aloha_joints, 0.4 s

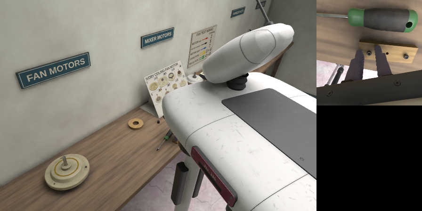R joints 82 90 -104 130 -99 79 -3, 584 -110 29, 0 0 -100, 78 -63 0, 22. Torso joints 653. Base. Camera -200 433 919, 73 -38 -57, -43 -90 5
[1.429, 1.571, -1.812, 2.261, -1.723, 1.386, -0.044, 0.20, 0.653, 0.000, 0.000, 0.000]

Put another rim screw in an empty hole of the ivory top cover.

[1.429, 1.571, -1.812, 2.261, -1.724, 1.386, -0.044, 0.00, 0.653, 0.000, 0.000, 0.000]
